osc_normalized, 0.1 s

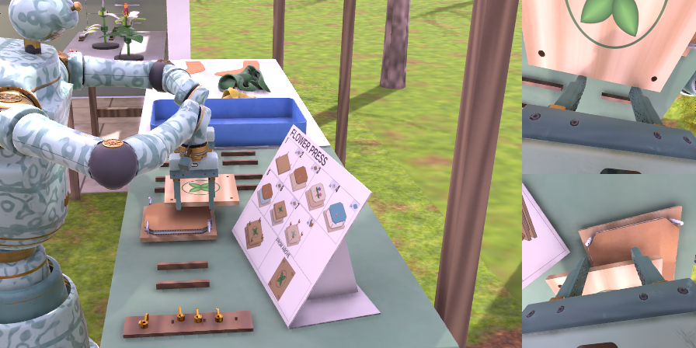R 495 -192 82, 1 0 -100, -100 -2 -1, 66. L 492 7 83, 0 0 -100, -100 -2 0, 66. Base. Camera 500 -1654 735, 10 93 -37, 100 -10 2

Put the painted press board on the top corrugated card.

[0.000, 0.000, 0.000, 0.000, 0.000, 0.000, -0.20, 0.000, 0.000, 0.000, 0.000, 0.000, 0.000, -0.20, -0.098, -0.075, 0.000]
